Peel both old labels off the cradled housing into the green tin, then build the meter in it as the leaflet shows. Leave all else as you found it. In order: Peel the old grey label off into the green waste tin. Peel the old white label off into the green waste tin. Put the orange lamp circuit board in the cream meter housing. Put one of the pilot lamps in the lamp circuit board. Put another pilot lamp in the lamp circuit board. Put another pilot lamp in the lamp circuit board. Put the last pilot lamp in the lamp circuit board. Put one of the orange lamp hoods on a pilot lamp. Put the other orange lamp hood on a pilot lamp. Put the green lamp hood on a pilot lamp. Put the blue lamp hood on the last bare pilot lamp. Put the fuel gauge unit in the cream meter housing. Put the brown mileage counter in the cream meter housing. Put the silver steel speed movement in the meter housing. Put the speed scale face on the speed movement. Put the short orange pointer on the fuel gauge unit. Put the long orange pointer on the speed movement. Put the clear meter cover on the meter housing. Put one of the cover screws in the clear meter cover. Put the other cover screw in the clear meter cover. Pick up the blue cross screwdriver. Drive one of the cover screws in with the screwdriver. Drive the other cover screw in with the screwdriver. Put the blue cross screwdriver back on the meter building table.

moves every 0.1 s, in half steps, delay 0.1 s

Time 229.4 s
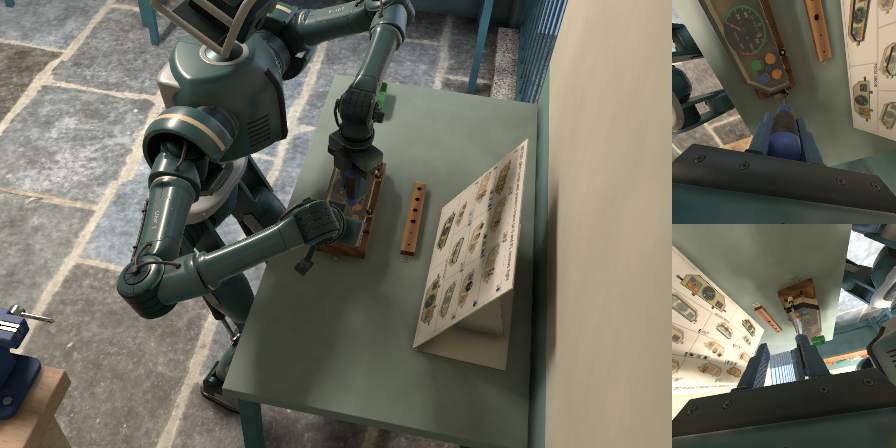C547 R509754480523575563406500534043e427737429 L514760513500600500553500415029e532699585

L504512497499612502500e517534498
L504510497497614501500e517534498
L504510497497614501500e514532499
L503510495497612501500e511528497
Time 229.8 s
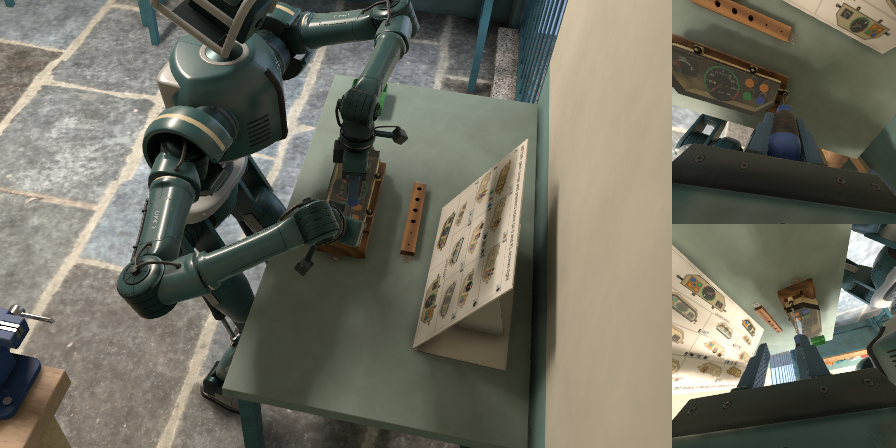C547 R509754480523575563406500534043e427737429 L515760512500600501481501402029e534703584

L503510495498612499500
L501510494498614499500
L502510496497606501500
L502510496497566501500
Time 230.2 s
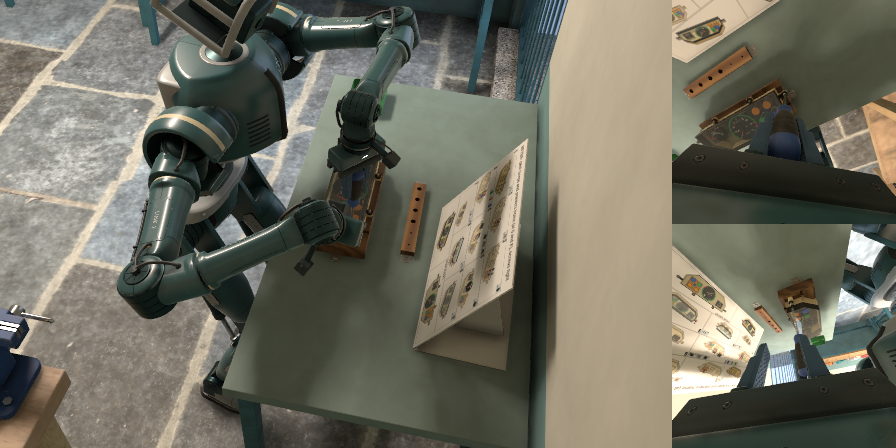C547 R509754480523575563406500534043e427737429 L515760512500600501410501457029e537710583

hold
hold
hold
L501500498497494501500
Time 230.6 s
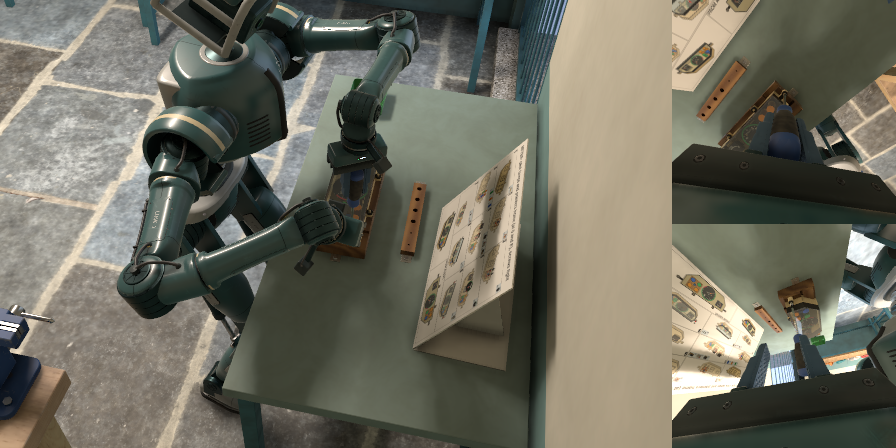C547 R509754480523575563406500534043e427737429 L515760512500600501406500466029e537711583

L501492498497482501500
L501490498498444499500
L502494501500406500500e493474505
L501498503500390500500
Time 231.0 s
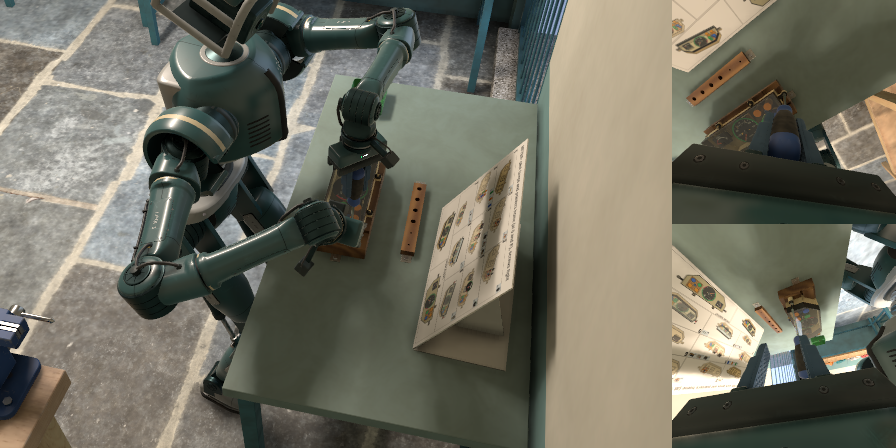C547 R509754480523575563406500534043e427737429 L515759512500600500428500431029e536707584

L501498503500388500500
L500500504502388501500
L499500502502386501500e488472505
L499500502500386500500
